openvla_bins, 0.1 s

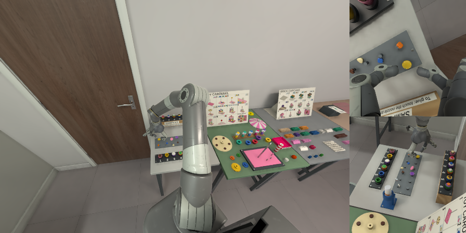R -137 180 990, 0 76 66, -93 -24 28, 40, tips 0 -33 158, 30 124 157, 0 31 160, -30 125 157. Camera 825, 0 -75 -66

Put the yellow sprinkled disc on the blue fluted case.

128 128 128 128 128 128 68 128 128 128 128 128 128 128 128 128 128 128 128
